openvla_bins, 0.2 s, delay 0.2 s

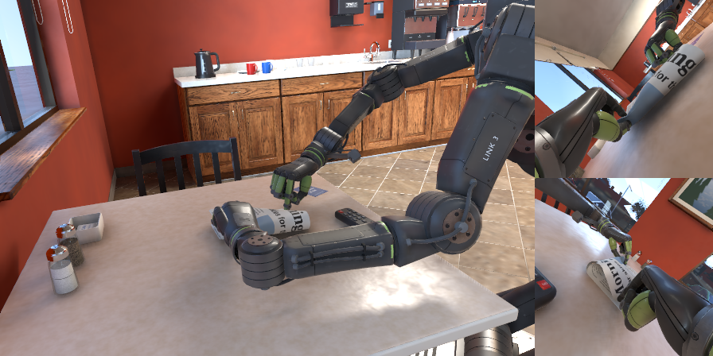R 47 75 928, -28 96 -2, -65 -20 -73, 0, tips 21 45 80, 17 48 125, 6 44 75, -10 40 66, -22 39 60. L -74 114 797, -36 42 83, 9 90 -42, 0, tips 16 -41 123, 16 -55 124, 7 -45 63, -10 -43 56, -22 -41 51. Camera 393, -6 -94 -33

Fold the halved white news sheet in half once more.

128 130 128 128 128 128 0 128 128 128 128 128 128 128 128 128 128 128 128 128 128 128 128 128 128 128 128 128 0 128 128 128 128 128 128 128 128 128 128 128 128 128 128 128
